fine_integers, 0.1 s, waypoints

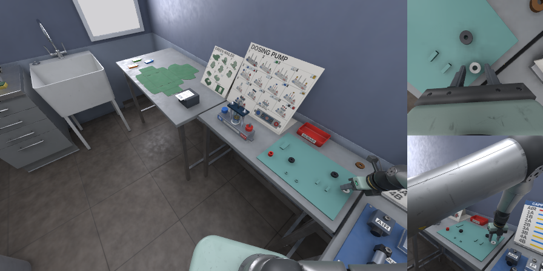R 480 -381 33, 27 6 -96, 23 -97 0, 44. Base. Camera 9 170 729, 65 17 -74, 25 -97 0
47954,-38136,3336,-30624,-3556,-4368,4396,0,0,0

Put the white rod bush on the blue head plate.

47954,-38136,2236,-30622,-3555,-4368,4396,0,-5,2
